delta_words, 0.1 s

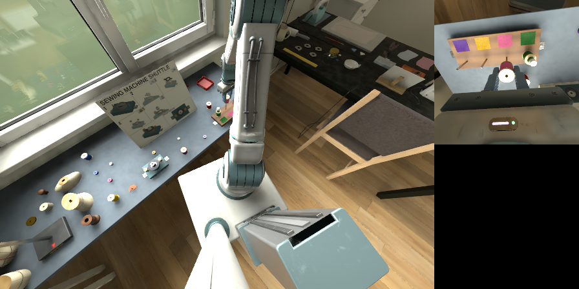R 56 641 597, 0 100 1, -74 1 -67, 31. Base. Camera 764, 0 91 43, 100 0 0

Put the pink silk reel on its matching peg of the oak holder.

R down 3 away 1 close 12 B500500500
